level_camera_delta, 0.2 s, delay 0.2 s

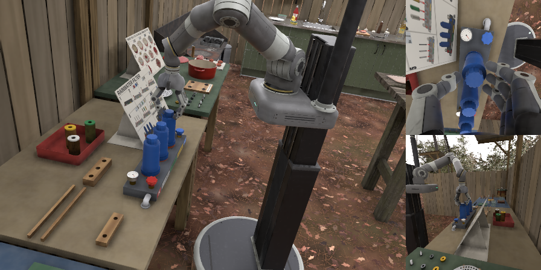R -76 604 1282, 0 100 0, 99 0 -11, 55, tips 0 -39 176, 30 34 178, 0 39 179, -30 35 178. Base. Camera 813, 6 48 87, 99 -12 0

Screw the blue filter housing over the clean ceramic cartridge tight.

R501500499500399500501t500499500i500504500m500500499r500504500 B500500500
